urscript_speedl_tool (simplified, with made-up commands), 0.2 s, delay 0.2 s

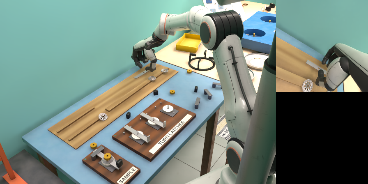R 2 711 1210, 1 100 -1, -70 1 71, 12, tips 24 43 154, 25 90 156, 9 62 105, -14 57 94, -30 56 84. Base. Camera 736, -2 57 82, 100 4 0

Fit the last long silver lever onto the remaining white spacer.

speedl(in_tool([0.001, 0.001, 0.005, 0.01, 0.00, -0.01]), a=5)
rq_move(232)
set_thumb([0.000, 0.000, 0.000])
set_index([0.000, 0.000, 0.000])
set_middle([0.000, 0.000, 0.000])
set_ring([0.000, 0.000, 0.000])
set_little([0.000, 0.000, 0.000])
set_base([0.000, 0.000, 0.00])
